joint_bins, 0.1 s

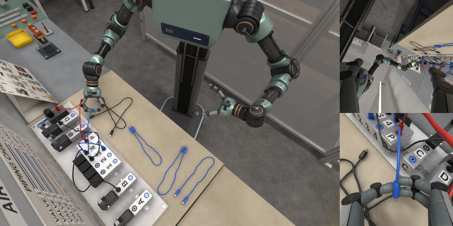R joints -13 38 106 40 -49 65, 507 -366 895, 63 15 -76, 47 -85 23, 6, tips 0 -13 129, 12 10 130, -12 11 130. L joints -14 51 116 -62 86 27, 302 188 1062, -23 -91 -34, 93 -10 -36, 126, tips 0 75 145, 12 -74 147, -12 -74 147. Torso joints 803. Base. Camera 833 212 1780, -48 -18 -86, -39 92 2

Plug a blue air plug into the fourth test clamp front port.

118 143 127 145 160 115 0 128 128 128 128 128 128 128 128 128 128 128 128 128 128 128 255 128 128 128 128 128 128 128 128 128 128 128 128 128
